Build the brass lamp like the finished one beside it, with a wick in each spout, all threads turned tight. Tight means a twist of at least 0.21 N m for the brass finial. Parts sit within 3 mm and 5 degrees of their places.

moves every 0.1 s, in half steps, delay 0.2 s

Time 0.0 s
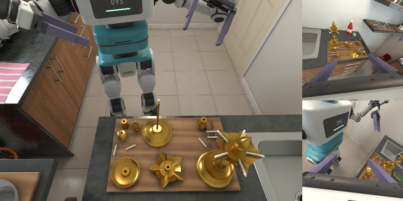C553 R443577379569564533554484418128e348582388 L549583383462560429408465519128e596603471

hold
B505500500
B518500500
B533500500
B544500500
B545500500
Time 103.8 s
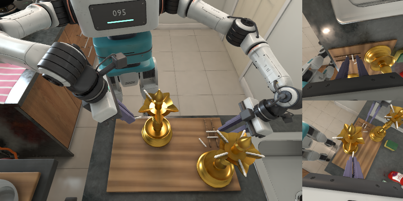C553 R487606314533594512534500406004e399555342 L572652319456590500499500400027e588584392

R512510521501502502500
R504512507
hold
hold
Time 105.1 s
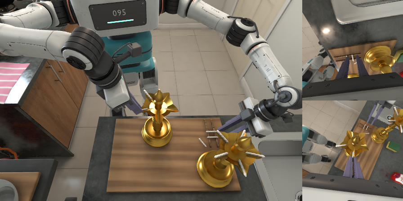C553 R492608321531595510531500405004e402552343 L572652319456590500499500400027e588584392

hold
hold
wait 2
L493510499500500500488
L487520501
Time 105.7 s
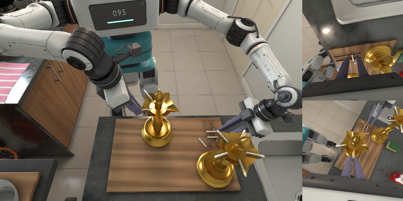C553 R491608321531595510531500405010e401552343 L572652319456590500499500400027e588584392

L485524502
L488520502
L489518501
L494514501
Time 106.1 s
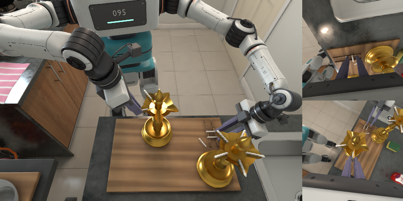C553 R491608321531595510531500405010e401552343 L570655319456590500499500400027e588586392

L496508500
L497502499
hold
L497502499500500500485
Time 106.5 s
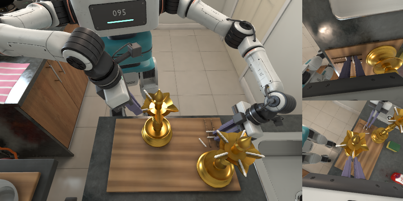C553 R491607321531595510531500405010e401552343 L569658319456590500499500400015e588587393

hold
hold
hold
hold
hold
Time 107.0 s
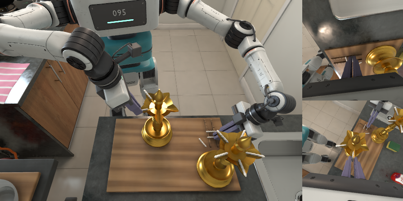C553 R491607321531595510531500405010e401552343 L568658319456590500499500400004e588587392

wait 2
R493482499 L507484501500500500500
R486464499500506500500 L514464504499500498500
R475460505500524500500 L519438510499498494500
R469470515500542500500 L516420516500496488500
R467480518499554498500 L498410517500500488500e519450517
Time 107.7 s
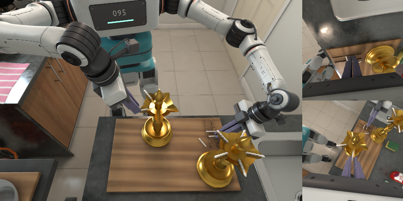C553 R490604321531595510529500404010e400551343 L570654319457590500499499400004e589585393

R466488521499558498500 L476410518501508490500
R466492521500560500500 L452416513501514493500
R466492521502560499500 L437424505500518496500
R466492521502560499500 L430428502501520497500
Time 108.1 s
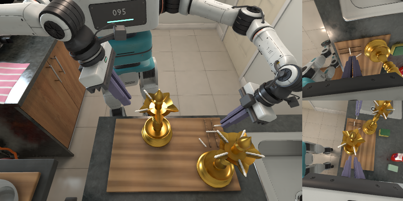C553 R483599325533594496492499400010e389544348 L569635323465594500498499400004e593575398

R464492522502560499500e476464531 L428428501502520499500
R464492522500558500500 L426430502502520499500
R462492523500558500500 L426432502499518498500
R464492522500556500500 L420440496498516497500
